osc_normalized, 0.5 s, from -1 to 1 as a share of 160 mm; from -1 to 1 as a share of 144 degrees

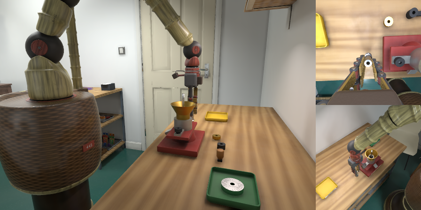R 514 360 99, 0 0 -100, 7 -100 0, 19. Base. Camera 755 -520 346, -42 88 -23, 91 42 -3

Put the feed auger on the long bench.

[-0.004, 0.000, -0.122, -0.001, 0.001, 0.000, 0.46, 0.000, 0.000, 0.000]
